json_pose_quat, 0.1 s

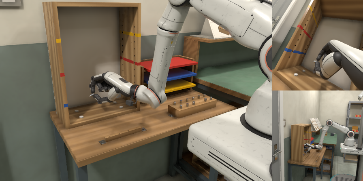R 738 227 105, 63 53 -57, 58 17 80, 0, tips 24 53 155, 26 80 157, 9 62 100, -14 58 89, -31 56 80. Base. Camera -181 561 480, 80 -49 -35, -52 -85 0
{"arm": {"position": [0.738, 0.227, 0.105], "rotation": [0.145, 0.469, 0.751, 0.442], "gripper": 0.000, "thumb": [0.024, 0.053, 0.155], "index": [0.026, 0.080, 0.157], "middle": [0.009, 0.062, 0.100], "ring": [-0.014, 0.058, 0.089], "little": [-0.031, 0.056, 0.080]}, "base": [0.000, 0.000, 0.000]}

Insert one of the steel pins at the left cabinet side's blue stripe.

{"arm": {"position": [0.700, 0.188, 0.102], "rotation": [0.177, 0.445, 0.790, 0.384], "thumb": [0.025, 0.055, 0.153], "index": [0.026, 0.078, 0.156], "little": [-0.030, 0.056, 0.080]}}
